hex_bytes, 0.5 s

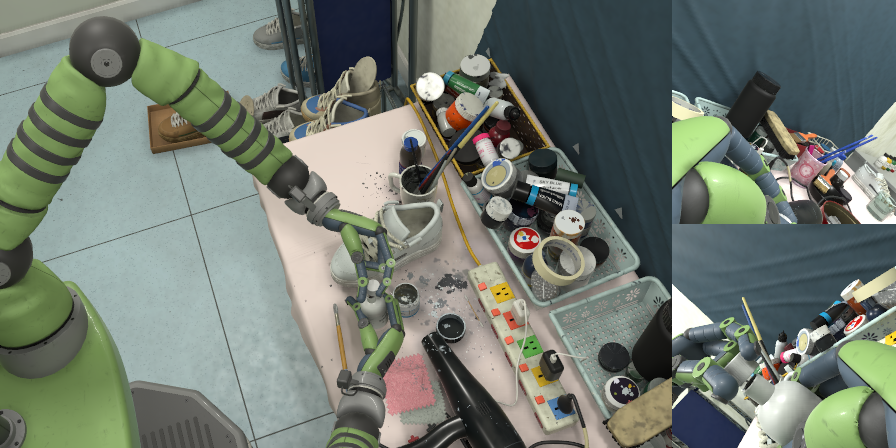R -48 1224 599, -40 19 89, 90 -7 42, 14, tips 12 32 148, 25 64 143, 6 57 142. L -23 1149 581, 15 37 -92, -99 10 -12, 7, tips 17 -24 148, 16 -56 144, 6 -36 67. Camera 2106, -6 85 53, 100 7 0

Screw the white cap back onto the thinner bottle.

8067F981D800800800FFF8008008008008008008008008007FB8007F4800800800FFF800800800800800800800800800
